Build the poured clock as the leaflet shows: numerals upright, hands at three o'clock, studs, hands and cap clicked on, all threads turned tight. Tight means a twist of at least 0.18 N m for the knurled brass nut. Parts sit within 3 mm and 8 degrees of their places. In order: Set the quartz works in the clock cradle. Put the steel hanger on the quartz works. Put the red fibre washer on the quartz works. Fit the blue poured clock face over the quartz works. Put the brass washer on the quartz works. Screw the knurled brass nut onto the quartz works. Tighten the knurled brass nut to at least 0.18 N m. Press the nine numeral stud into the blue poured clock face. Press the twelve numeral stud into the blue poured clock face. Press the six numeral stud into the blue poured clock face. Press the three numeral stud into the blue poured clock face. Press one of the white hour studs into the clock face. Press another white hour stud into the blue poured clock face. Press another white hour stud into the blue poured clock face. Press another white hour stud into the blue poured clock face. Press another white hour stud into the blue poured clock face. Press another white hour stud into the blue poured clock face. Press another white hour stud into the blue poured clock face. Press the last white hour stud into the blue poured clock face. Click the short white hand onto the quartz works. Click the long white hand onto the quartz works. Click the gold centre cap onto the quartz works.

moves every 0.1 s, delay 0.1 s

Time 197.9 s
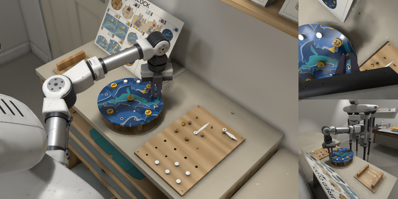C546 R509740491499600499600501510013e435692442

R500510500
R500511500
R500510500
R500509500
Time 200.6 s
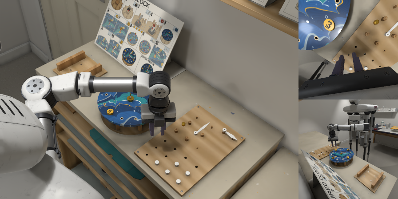C546 R510745435500600500600500510025e420690439

R501515451
R501510466
R500506481
R500503492500500500500
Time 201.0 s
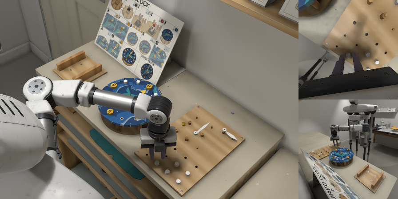C546 R510749423500600500599500510025e422691440

hold
hold
hold
R500508501499500500500
R500515501499500501500
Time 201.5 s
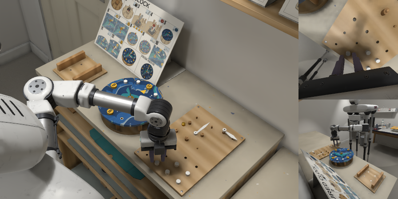C546 R510749423500600500599500510025e422692440

R500514500
R500510499500500500481
hold
hold
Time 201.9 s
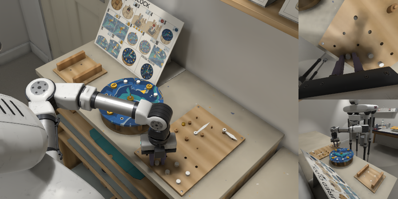C546 R510755423499600499599501510025e422694440

R500500501
hold
hold
R500499500
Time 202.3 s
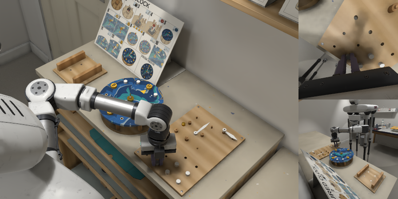C546 R510755423499600500599501510013e422694440

R500491500
R500482504
R500478522
R499478541
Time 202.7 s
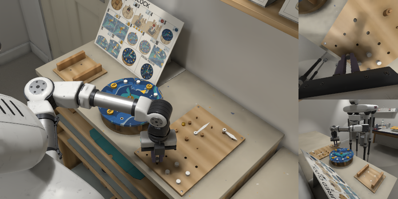C546 R510749427499600500599501510013e421691440

R498478555
R498477561
R498477563
R499479563
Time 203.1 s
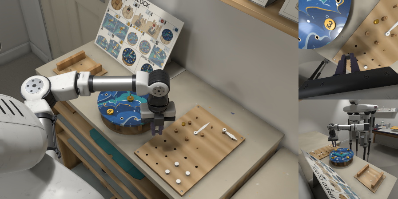C546 R509739451499600499599501510013e421689439

R499487562
R499495558
R499502545500500500500
R499506528
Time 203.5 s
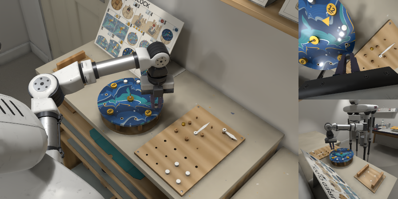C546 R509735475500600498599501510013e427689441

R499506513
hold
hold
hold
R500504500501500501500
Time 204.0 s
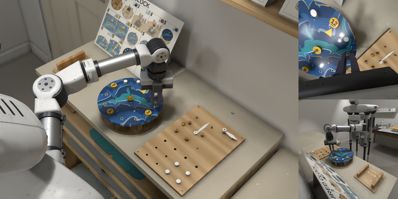C546 R509737478500600498599501510013e428690441

R500508499
R500510499501500500500
R500510500
R500510500
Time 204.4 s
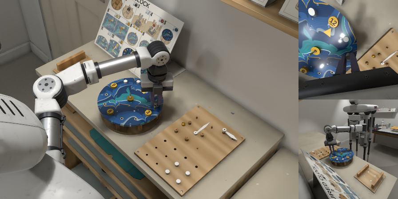C546 R509740478499600500599501510013e428691441

R500510499
R500509499
R500508499
R500503500
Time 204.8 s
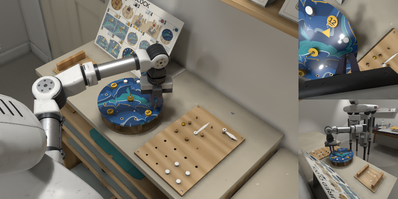C546 R509741478499600500599501510013e427692441

R500498500
R500497500
hold
hold
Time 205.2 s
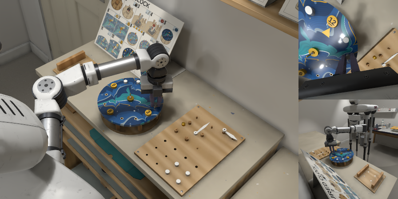C546 R509741478499600500599501510013e428692441

hold
hold
R500499499500500500512
hold
hold
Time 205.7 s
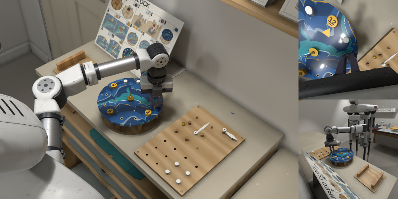C546 R509741478499600500599501510021e427692441

R500499500
R500495501
R500486500
R504486490
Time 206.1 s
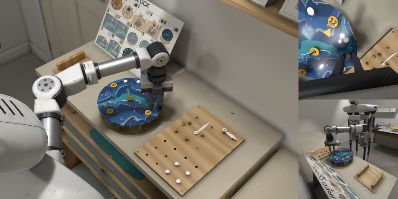C546 R509738478499600500599501510025e428690441

R510497473
R514509459
R516513451
R517513447e503506502
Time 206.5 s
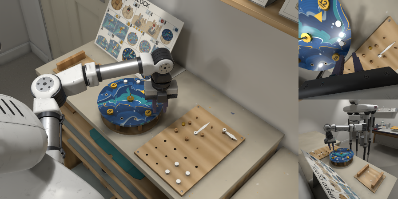C546 R514740462499600500599501510025e427690441

R517513446
R517513446
R517514447
R517513448
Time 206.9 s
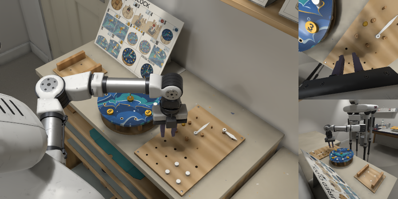C546 R521745439499600500599501510025e432691442

R516512452
R512509461
R508506474500500499500
R505504486
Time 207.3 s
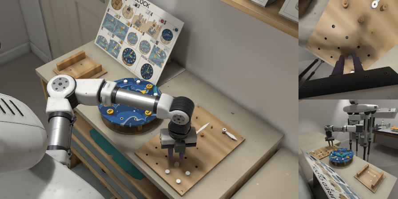C546 R526749423499600501599501510025e439692443

R502502494
hold
hold
R500505501499500500500
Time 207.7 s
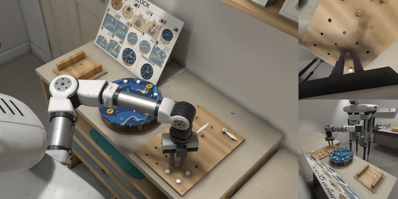C546 R527750421500600501599500510025e440692443

R500511501498500501500
R500513501
R500510500500500500481
hold
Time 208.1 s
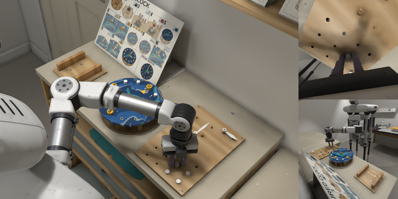C546 R527754422499600499599501510025e440694443

hold
hold
R500499500
R500491500
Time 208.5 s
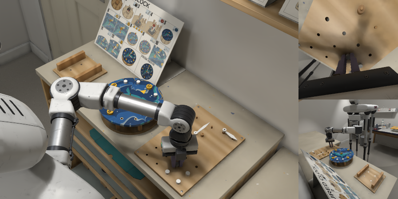C546 R527754422499600499599501510013e440694443

R497482503
R485479516
R472481530
R463482541
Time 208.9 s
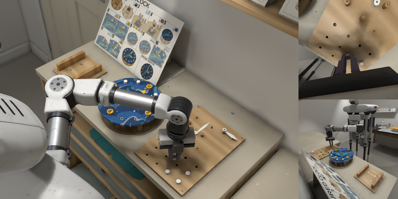C546 R519746430499600499599501510013e432691442

R460481544
R458481545
R458483546
R457487547
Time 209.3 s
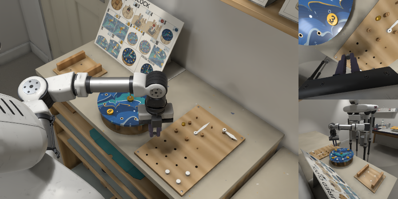C546 R503739447499600499599501510013e415690437

R456491547
R456495547
R456498547
R456500547
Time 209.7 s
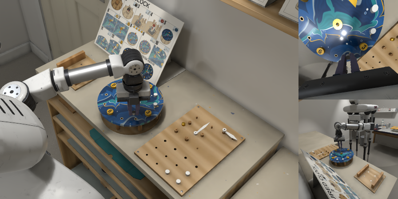C546 R484736467499600498599501510013e403691433

R456501547
R457501545
R461501542
R471501531
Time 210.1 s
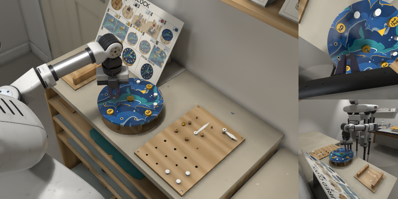C546 R466736487500600498599501510013e399693430

R483501520
R493501509
R498500503
R500500500
